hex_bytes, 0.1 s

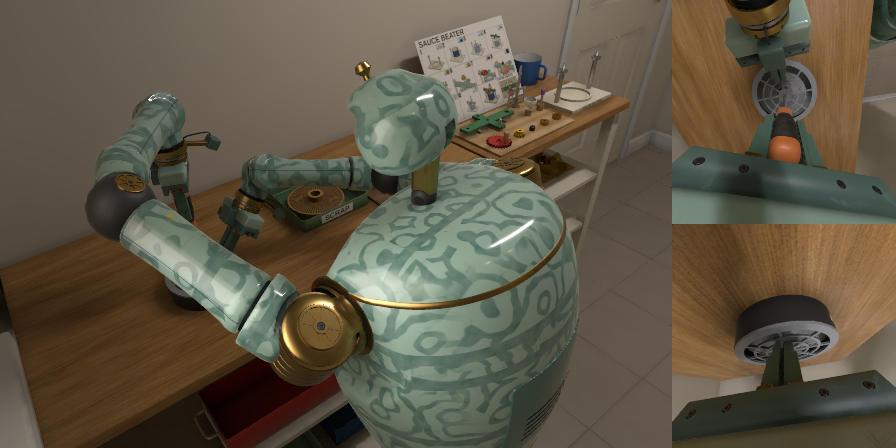R -302 735 899, -51 77 -39, 61 1 -79, 3. L -344 589 868, 1 100 0, 22 0 -98, 29. Base. Camera 797, -3 59 80, 100 6 0

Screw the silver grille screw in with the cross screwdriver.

800800800800800800FFF800800800800800800FF3800800800
